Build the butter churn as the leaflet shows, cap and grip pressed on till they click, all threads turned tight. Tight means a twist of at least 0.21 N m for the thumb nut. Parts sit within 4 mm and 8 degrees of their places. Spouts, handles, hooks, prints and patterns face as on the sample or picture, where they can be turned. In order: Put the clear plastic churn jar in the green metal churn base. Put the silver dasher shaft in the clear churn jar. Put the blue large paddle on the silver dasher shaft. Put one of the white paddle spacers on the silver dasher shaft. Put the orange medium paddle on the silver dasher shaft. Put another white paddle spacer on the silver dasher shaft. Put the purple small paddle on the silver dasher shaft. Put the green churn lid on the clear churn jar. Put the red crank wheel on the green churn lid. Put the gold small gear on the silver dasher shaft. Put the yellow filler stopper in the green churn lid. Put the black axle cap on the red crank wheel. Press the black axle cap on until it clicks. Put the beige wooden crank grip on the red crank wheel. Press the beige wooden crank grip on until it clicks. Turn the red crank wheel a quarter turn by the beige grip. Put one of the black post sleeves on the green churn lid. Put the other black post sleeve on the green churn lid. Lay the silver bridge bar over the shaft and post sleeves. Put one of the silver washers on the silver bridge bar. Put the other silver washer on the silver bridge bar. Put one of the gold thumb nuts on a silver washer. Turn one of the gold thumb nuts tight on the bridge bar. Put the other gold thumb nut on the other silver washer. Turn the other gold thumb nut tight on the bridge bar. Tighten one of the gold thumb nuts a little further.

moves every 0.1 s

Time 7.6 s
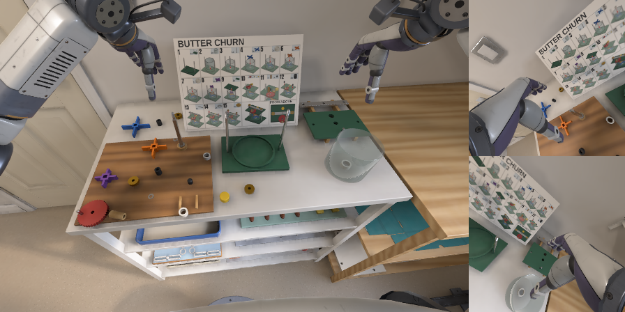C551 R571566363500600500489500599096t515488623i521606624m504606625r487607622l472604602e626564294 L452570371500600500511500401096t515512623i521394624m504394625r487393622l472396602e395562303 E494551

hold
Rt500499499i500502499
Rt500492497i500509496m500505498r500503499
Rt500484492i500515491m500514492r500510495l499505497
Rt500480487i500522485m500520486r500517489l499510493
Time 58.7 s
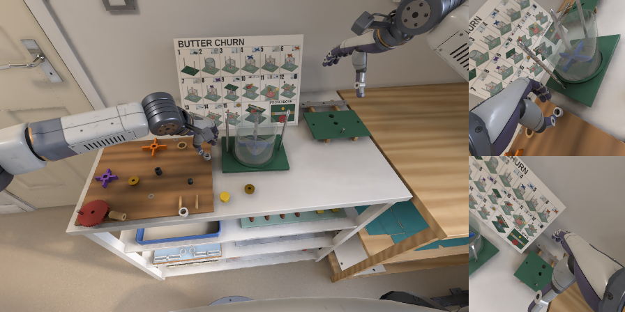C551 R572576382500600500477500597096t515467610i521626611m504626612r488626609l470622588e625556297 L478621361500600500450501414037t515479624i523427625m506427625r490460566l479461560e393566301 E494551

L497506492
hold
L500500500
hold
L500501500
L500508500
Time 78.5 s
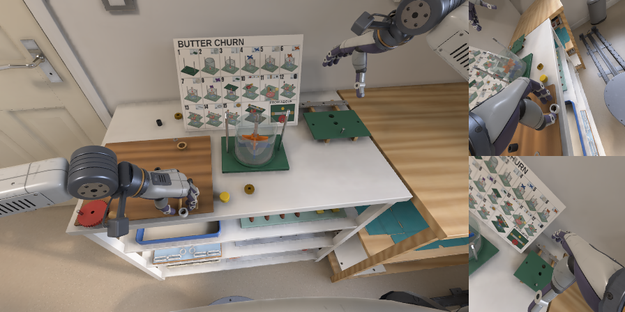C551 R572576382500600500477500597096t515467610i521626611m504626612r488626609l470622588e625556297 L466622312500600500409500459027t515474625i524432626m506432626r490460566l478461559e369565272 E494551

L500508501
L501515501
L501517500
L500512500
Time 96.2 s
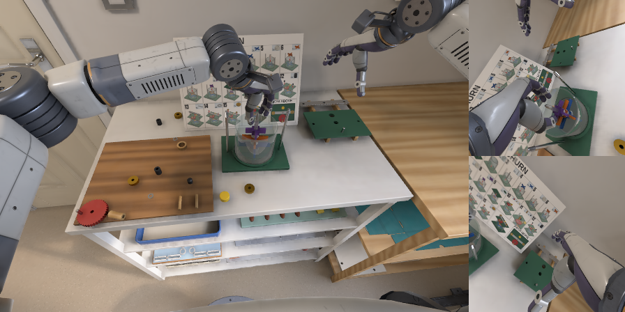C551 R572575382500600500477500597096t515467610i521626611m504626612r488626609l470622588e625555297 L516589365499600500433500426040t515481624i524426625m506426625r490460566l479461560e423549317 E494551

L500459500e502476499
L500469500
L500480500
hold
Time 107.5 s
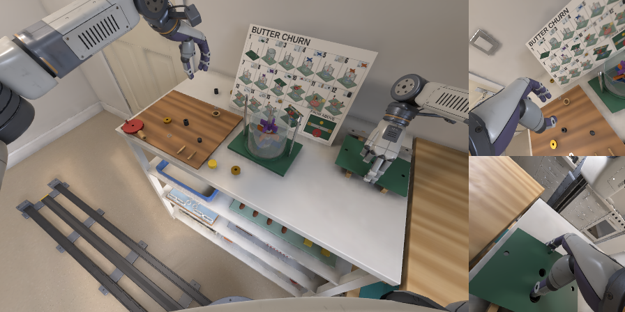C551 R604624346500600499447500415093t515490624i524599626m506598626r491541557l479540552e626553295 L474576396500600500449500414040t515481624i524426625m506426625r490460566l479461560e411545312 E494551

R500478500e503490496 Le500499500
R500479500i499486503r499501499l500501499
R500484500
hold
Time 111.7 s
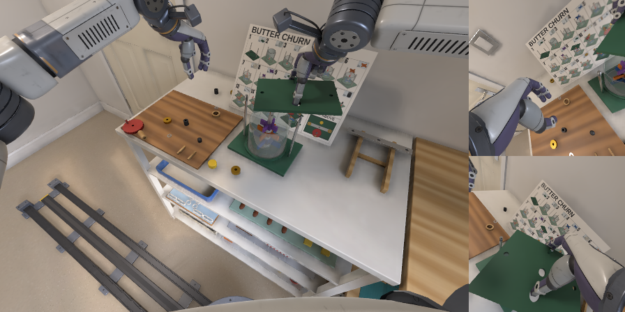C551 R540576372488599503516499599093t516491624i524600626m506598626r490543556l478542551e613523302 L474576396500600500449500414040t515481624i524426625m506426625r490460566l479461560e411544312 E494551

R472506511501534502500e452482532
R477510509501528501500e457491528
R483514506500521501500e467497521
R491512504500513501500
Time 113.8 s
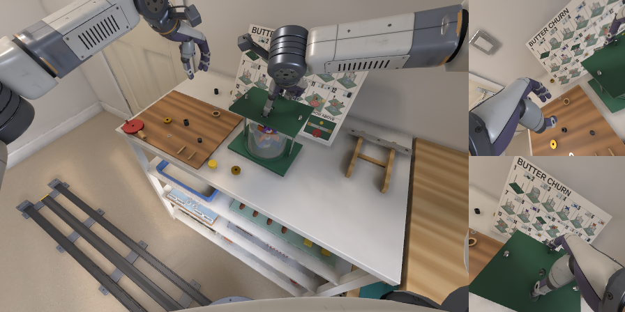C551 R529591377486598510557499582093t515491624i524600626m506598626r490543556l478542551e595524317 L474576396500600500449500414040t515481624i524426625m506426625r490460566l479461560e411545312 E494551

R500518499e498505503
R500517499e498506503
R500515500e499507503
R500511500
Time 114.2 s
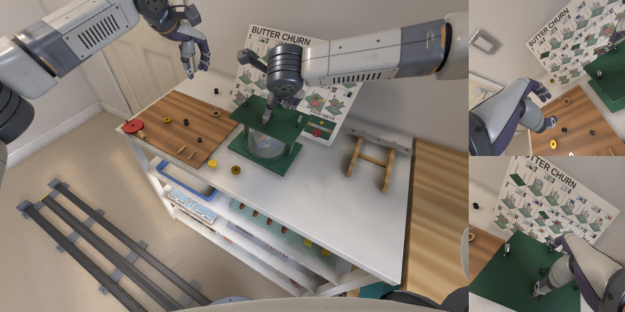C551 R529598377486598510557499582093t515491624i524600626m506598626r490543556l478542551e595526318 L474575396500600500449500414040t515481624i524426625m506426625r490460566l479461560e411544312 E494551

hold
R500501500
hold
hold
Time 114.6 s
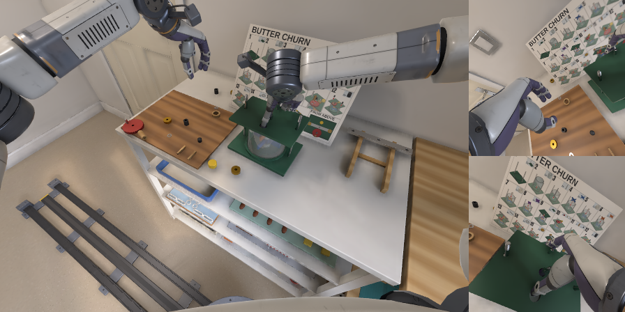C551 R529600377486598511557499582093t515491624i524600626m506598626r490543556l478542551e594527318 L474575396500600500449500414040t515481624i524426625m506426625r490460566l479461560e411544312 E494551

Rt501539502m500479499
Rt500519503i499493502m500490500
Rt500501500i500501500m500500501
Rt500498499i500502499m500502500
Rt500497499m500504500
Ri500501500
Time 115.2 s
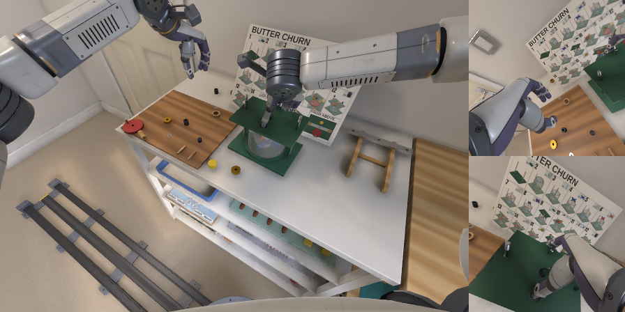C551 R529600377486598511557499582096t515488623i524600626m506601626r490543556l478542551e594527318 L474575396500600500449500414040t515481624i524426625m506426625r490460566l479461560e411544312 E494551

hold
hold
hold
Ri500502499m500503499r500499502l500499501
Ri500503499r500498506l501498505
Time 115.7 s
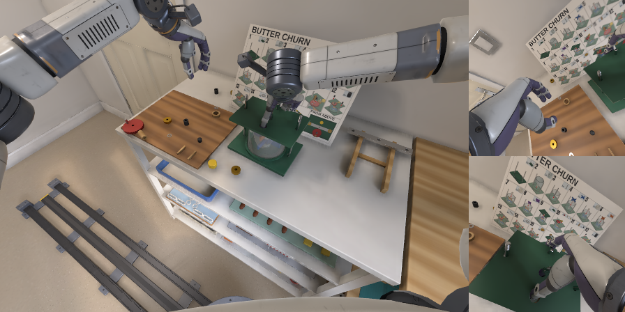C551 R529600377486598510557499582096t515487623i524602626m506603626r490543556l478542551e594527318 L474575396500600500449500414040t515481624i524426625m506426625r490460566l479461560e411544312 E494551

Rr500498504l500498504
Ri500503499m500501500r500497504l501498504
Rr500499505l500499504
Rl501500504
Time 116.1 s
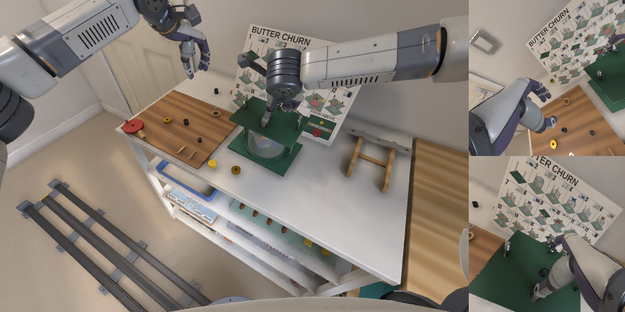C551 R529600377486598510557499582096t515487623i524605624m506606625r490540562l478539556e594527318 L474575396500600500449500414040t515481624i524426625m506426625r490460566l479461560e411544312 E494551

hold
Rr500500502
Rr500500501l500500501
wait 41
R500490500 L493504500t500509500i500491500m500491500
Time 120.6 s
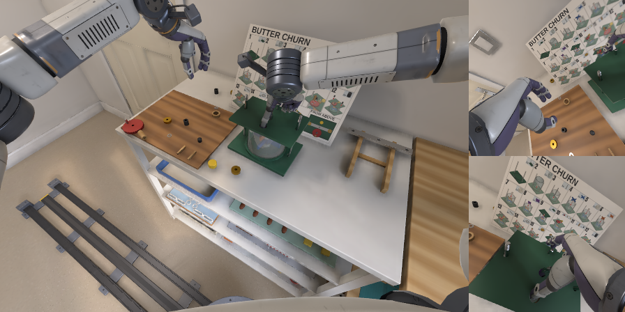C551 R529600377486598510557500582096t515487623i524606624m506606625r490540566l479539560e594527318 L474575396500600500449500414040t515481624i524426625m506426625r490460566l479461560e411544312 E494551

R502479499 L484510500t500521500i500479500m500479500
R510467498500499499500 L471518500t500520500i500480500m500480500
R522463496499497498500e521484481 L461524500m500487500e476513489
R539463493498495497500e535487471 L453529500e472515485
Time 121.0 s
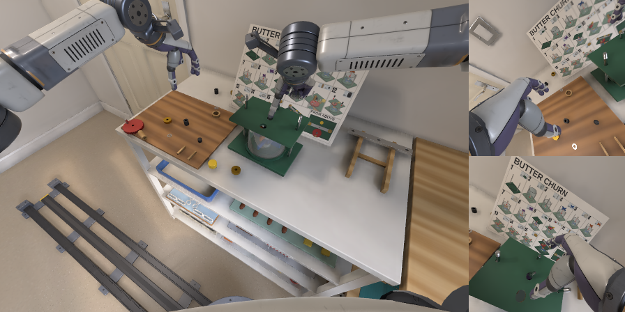C551 R535587376487599510555499584096t515487623i524606624m506606625r490540566l479539560e599523314 L462583396500600500449500414081t515501624i524405626m507405625r490460566l479461560e404549309 E494551

R553467491497494497500e543493464 L450531500500501500500e472517484
R562473489497493496500e548503459 L448533500e474519483
R564478489497493495500e545508458 L448533500500501500500e477518484
R566484489497493495500e543515457 L447534500500501500500
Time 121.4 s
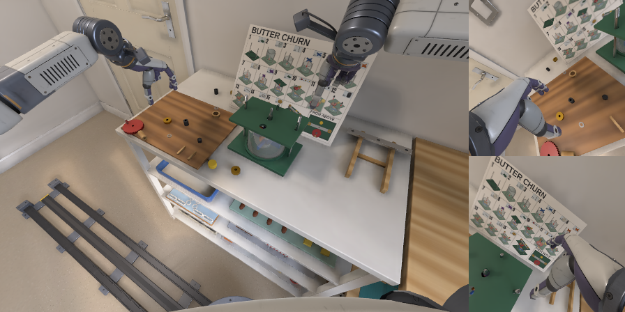C551 R556578372491599505548499588096t515487623i524606624m506606625r490540566l479539560e616523299 L444594396500600500448500414083t515502624i524404626m507404625r490460566l479461560e394555303 E494551

R566487489497493495500e539520457 L447533500
R564493489497493495500e533522459 L448532500500501500500
R561497489498493495500e527522462 L448533500
R546503492498494496500e520520471 L451531501500501500500
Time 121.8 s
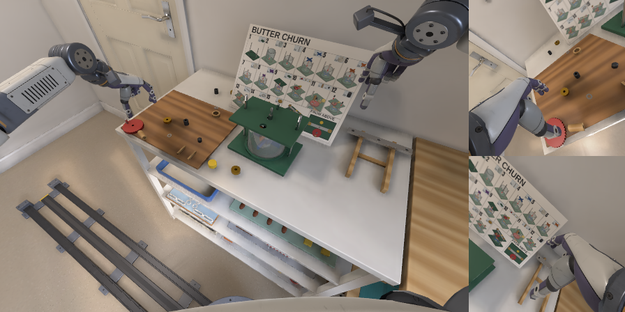C551 R584574367498600501538500593096t515487623i524606624m506606625r490540566l479539560e630531282 L420609396500600500447500415083t515502624i524404626m507404625r490460566l479461560e388562297 E494551

R530506494499496497500 L456528501
R515506498 L465522500
L476516500
R500500500500500499500 L488507500
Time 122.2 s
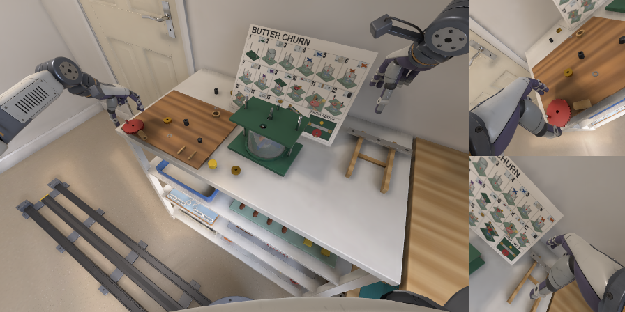C551 R590576366500600500536500593096t515487623i524606624m506606625r490540566l479539560e634536277 L408617396500600500447500415083t515502624i524404626m507404625r490460566l479461560e387566296 E494551

hold
hold
L501500500
hold
hold
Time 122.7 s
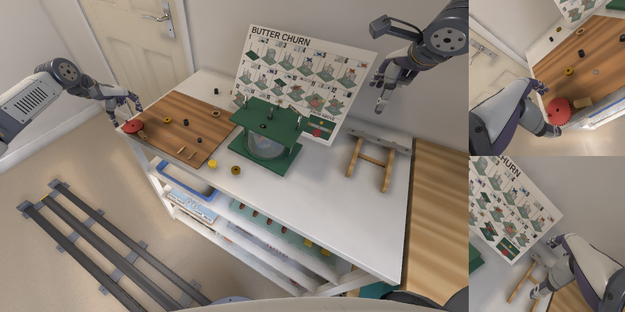C551 R590576366500600500536500593096t515487623i524606624m506606625r490540566l479539560e634535277 L407617396500600500447500415083t515502624i524404626m507404625r490460566l479461560e387567296 E494551

hold
L501507500
L501515500
L501523500
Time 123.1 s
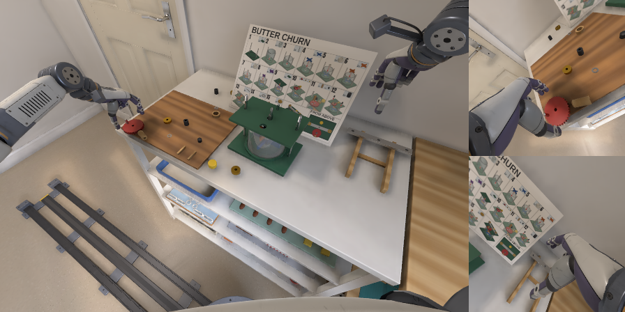C551 R590576366500600500536500593096t515487623i524606624m506606625r490540566l479539560e633535278 L408621396500600500447500415083t515502624i524404626m507404625r490460566l479461560e387568296 E494551

L500525500t500493500i500504500m500505500
L500521500
L500514500t500494500i500504500m500505500
L500506500t500494500i500504500m500505500
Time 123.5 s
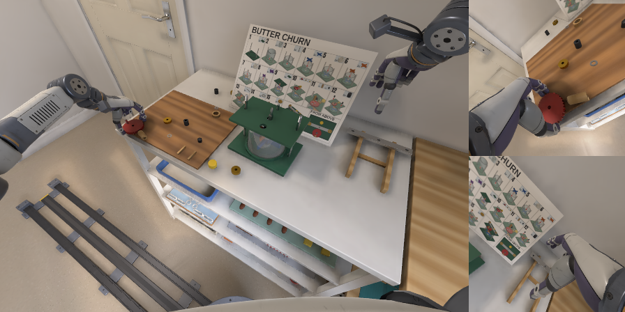C551 R590576366500600500536500593096t515487623i524606624m506606625r490540566l479539560e634535278 L408628396500600500447501415072t515496624i523409625m506410625r490460566l479461560e389572296 E494551

L500503500t500494500i500504500m500505500
Lt500494500i500504500m500505500
Lt500499500i501500500m500505500
Lt500496500i500501500m500501500
Lt501491500i500504500m500504500r500500499l500500498
Lt501485499i499507500m500506499r500500497
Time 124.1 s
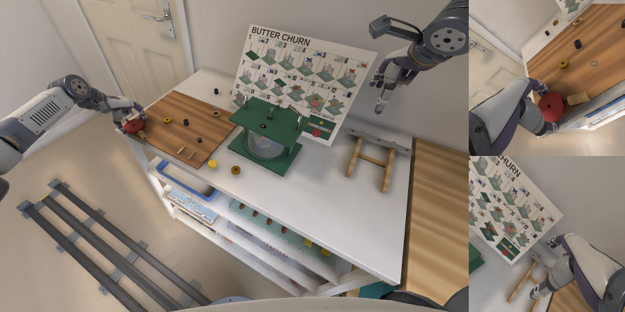C551 R590576366500600500536500593096t515487623i524606624m506606625r490540566l479539560e633535278 L408628396500600501447501415066t515492624i524411625m507411625r490460565l479461559e389572296 E494551

Lt501485499i499508500m500508499l501500497
Lt501484499i499509500m500509499r500500497
Lt501485499r500500497l501499497
L499501499
L499496499r500500497l500500498
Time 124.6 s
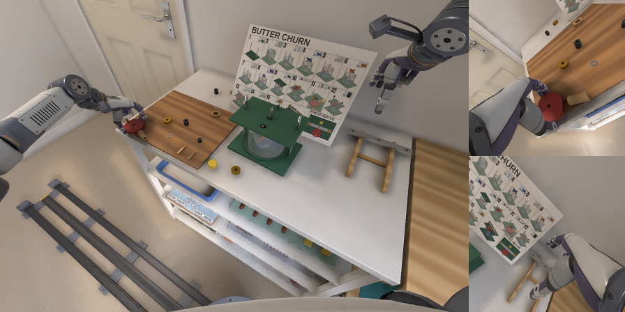C551 R590576366500600500536500593096t515487623i524606624m506606625r490540566l479539560e633535278 L408628396500600501447501415064t515491624i524411625m507412625r490460561l479460555e389572296 E494551

L501489499r500499497l500500498
L507479499
L516473498500501500500e495485500
L529469497m500508500r500499498l500499498
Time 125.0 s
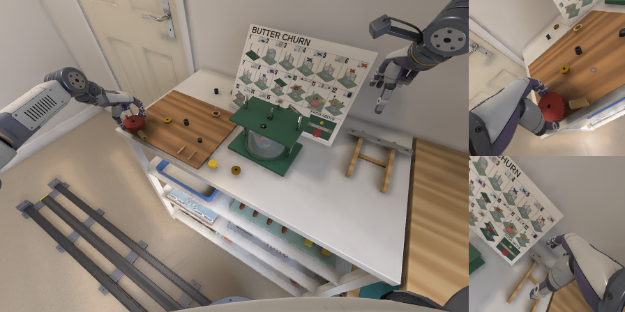C551 R590576366500600500536500593096t515487623i524606624m506606625r490540566l479539560e634535277 L411621396500600500446500416064t515491624i524412625m507412625r490459558l479460553e387569295 E494551

L542469496500502500500
L551468495
L555468494500502500500r499499499l500499499
L557469494e509484510
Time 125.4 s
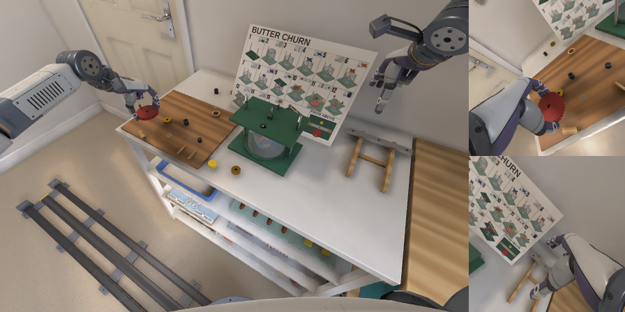C551 R590576366500600500536500593096t515487623i524606624m506606625r490540566l479539560e634535277 L429609394500600501445500417064t515491624i524412625m507412625r490458556l478459551e388563297 E494551

L558470493499502500500e513483513
L558471494499502500500e516482514
L558472494500502500500
L558473494500502500500
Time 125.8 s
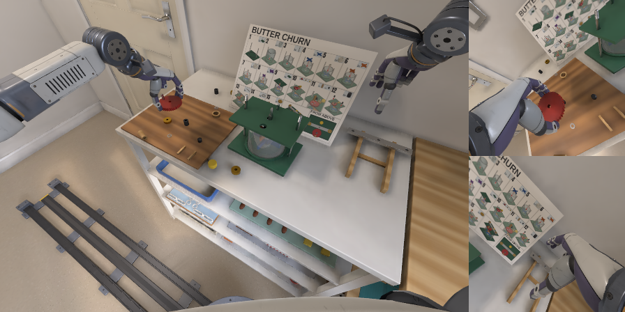C551 R590576366500600500536500593096t515487623i524606624m506606625r490540566l479539560e634535278 L452597391500600500443500418064t515491624i524412625m507412625r490458556l478458551e394557303 E494551

L558474493500502500500
R500500500 L560474493500502499500
L560475494500502499500e531483517
L560477494
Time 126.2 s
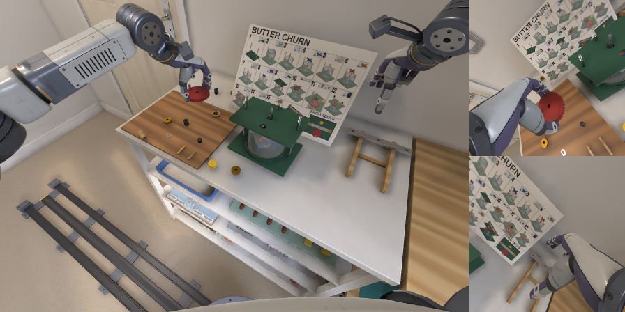C551 R590576366500600500536500593096t515487623i524606624m506606625r490540566l479539560e634535278 L475588389500600500440500420064t515491624i524412625m507412625r490458556l478458551e405552310 E494551

L561479494500502500500
L561482493
L562483493500502500500
L562487493500502500500e545487510
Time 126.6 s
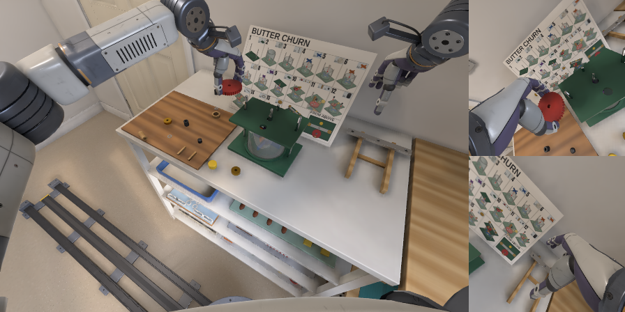C551 R590577366500600500536500593096t515487623i524606624m506606625r490540566l479539560e634536278 L499580386500600500439500421064t515491624i524412625m507412625r490458556l478458551e421547316 E494551

L563491493501502500500
L561498493501502500500
L560505493e549493504
L548517495500501500500e539497501
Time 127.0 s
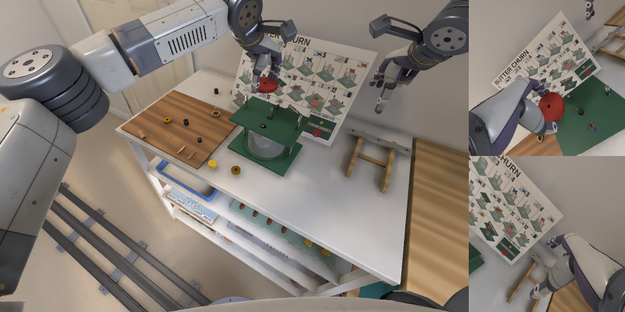C551 R590576366500600500536500593096t515487623i524606624m506606625r490540566l479539560e633535278 L524578383500600500436500423064t515491624i524412625m507412625r490458556l478458551e440543319 E494551

L535525497500501500500e529502500
L518527498t500484499r500499500
L507522499
L501513500
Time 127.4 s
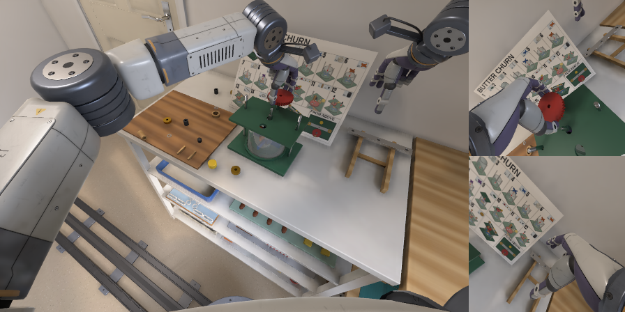C551 R590576366500600500536500593096t515487623i524606624m506606625r490540566l479539560e633535277 L534588382500600500436499423064t515491624i524412625m507412625r490457556l478458551e448545319 E494551

hold
hold
hold
L499500500
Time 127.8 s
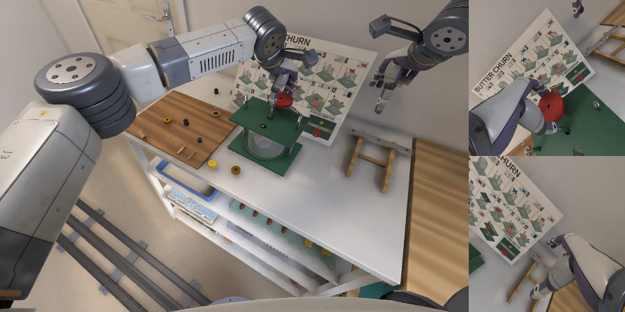C551 R590576366500600500536500593096t515487623i524606624m506606625r490540566l479539560e633535278 L534589382500600500436500423064t514491624i524412625m507412625r490457556l478458551e448546319 E494551

hold
hold
hold
hold
hold
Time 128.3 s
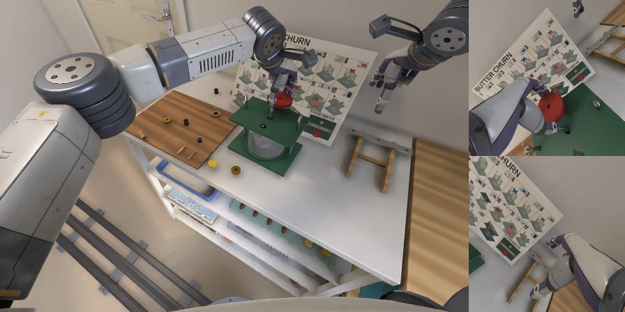C551 R590576366500600500536500593096t515487623i524606624m506606625r490540566l479539560e634535278 L533589382500600500436500423064t514491624i524412625m507412625r490457556l478458551e448546319 E494551

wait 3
L499504499500501500500
L498508499
L498510499500501500500
L500509500
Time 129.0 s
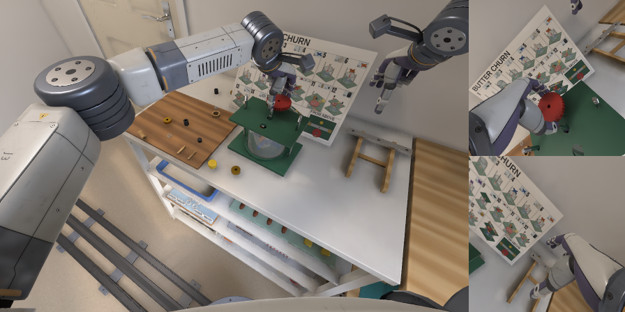C551 R590576366500600500536500593096t515487623i524606624m506606625r490540566l479539560e634535278 L533592382500600500435500424064t514491624i524412625m507412625r490457556l478458551e447547319 E494551

hold
L500502500
hold
hold
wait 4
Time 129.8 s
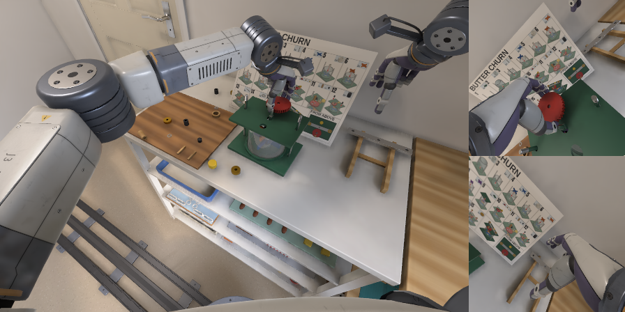C551 R590576366500600500536500593096t515487623i524606624m506606625r490540566l479539560e634535278 L533593382500600500435500424064t514491624i524412625m507412625r490457556l478458551e447548319 E494551

L500504500
L500509500
L500511500
L500508500t501488499i499506500m500506499
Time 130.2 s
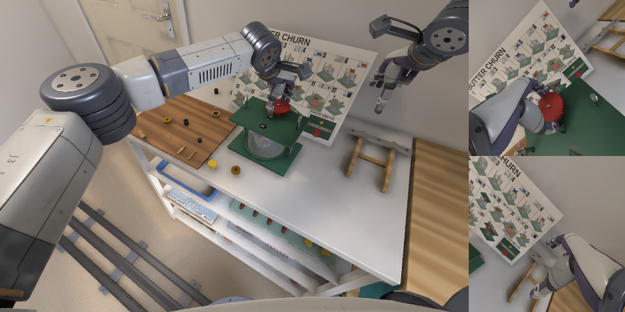C551 R590576366500600500536500593096t515487623i524606624m506606625r490540566l479539560e634535278 L533596382500600500435500424064t514491624i524412625m507412625r490457556l478458551e447549319 E494551

L500505500t501496500i500502500m500502500
Lt500501500i500499500m500499500
Lt500503500i500497500m500497500
Lt500505500i500495500m500495500
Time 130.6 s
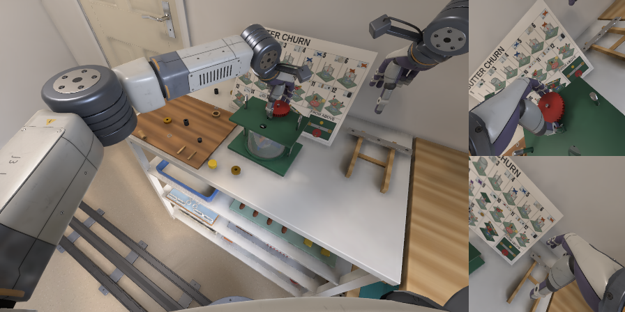C551 R590576366500600500536500593096t515487623i524606624m506606625r490540566l479539560e634535278 L533597382500600500435500424069t514493624i524409625m507410625r490457556l478458551e447550319 E494551

Lt501511500i500492500m500492500r500502503l500501504
Lt501511500i500496500m500496500r500503504l500501503
Lt502510500i500499500r500502506l501502506
Ll501500503
